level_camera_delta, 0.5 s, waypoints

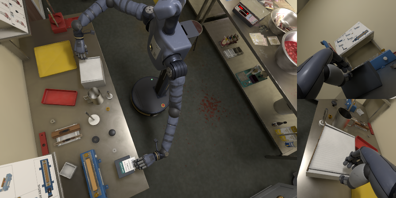R -372 1043 713, 7 100 5, -8 5 -100, 28, tips 15 25 124, 21 68 125, 4 68 125, -13 69 121, -27 70 109. L 38 1132 -68, -85 41 -32, 39 91 14, 4, tips 15 -35 124, 21 -53 126, 4 -55 126, -13 -56 121, -28 -58 109. Base. Camera 2062, 11 94 33, 99 -11 0

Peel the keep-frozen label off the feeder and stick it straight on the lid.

R501500500t500500500i500500500m500499500l500500500 L501500500500500499496t501483494i499511496m501506498r500509500l500509500 B500500500
